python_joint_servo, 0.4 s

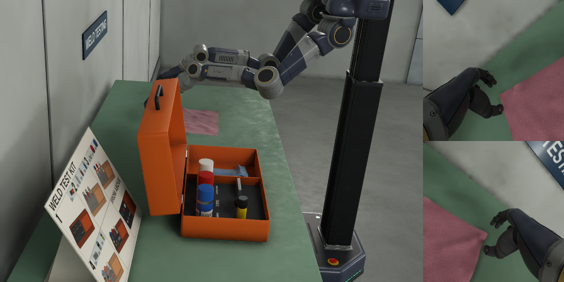R joints -14 41 9 53 -14 -49 11, 699 -121 66, 14 0 -99, 99 -4 14, 53, tips 15 13 125, 24 81 126, 6 81 125, -10 40 66, -22 39 59. L joints 16 55 -66 50 22 -44 39, 710 120 68, 15 -1 -99, -99 4 -15, 52, tips 15 -13 124, 23 -80 125, 7 -80 126, -10 -40 66, -21 -39 60. Torso joints 636. Base. Camera 555 2125 837, -3 -92 -40, -100 0 7
right.servo_j([-0.238, 0.722, 0.157, 0.919, -0.241, -0.857, 0.200])
right.gripper.move(0.053)
right.move_thumb(0.015, 0.013, 0.125)
right.move_index(0.024, 0.081, 0.126)
right.move_middle(0.006, 0.081, 0.125)
right.move_ring(-0.010, 0.040, 0.066)
right.move_little(-0.022, 0.039, 0.059)
left.servo_j([0.284, 0.962, -1.153, 0.871, 0.377, -0.768, 0.688])
left.gripper.move(0.052)
left.move_thumb(0.015, -0.013, 0.124)
left.move_index(0.023, -0.080, 0.125)
left.move_middle(0.007, -0.080, 0.126)
left.move_ring(-0.010, -0.040, 0.066)
left.move_little(-0.021, -0.039, 0.060)
torso.move(0.636)
base.move(0.000, 0.000, 0.000)

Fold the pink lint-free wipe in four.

right.servo_j([-0.276, 0.649, 0.160, 1.133, -0.231, -1.055, 0.201])
right.gripper.move(0.052)
right.move_thumb(0.015, 0.013, 0.124)
left.servo_j([0.395, 0.943, -1.195, 1.096, 0.417, -0.949, 0.674])
left.move_index(0.024, -0.080, 0.125)
left.move_little(-0.021, -0.039, 0.059)
